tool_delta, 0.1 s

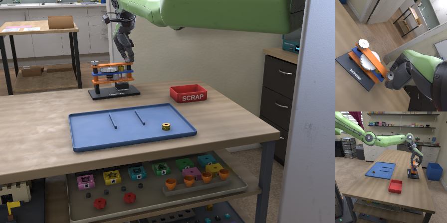R -141 257 1215, 29 96 4, -50 12 86, 20, tips 15 22 124, 15 72 126, 6 43 73, -10 40 66. Base. Camera 1245, 0 36 93, 100 1 0

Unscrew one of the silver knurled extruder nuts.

R498500500506530546501t500500500i500499500m500501501r500500499 B500500500
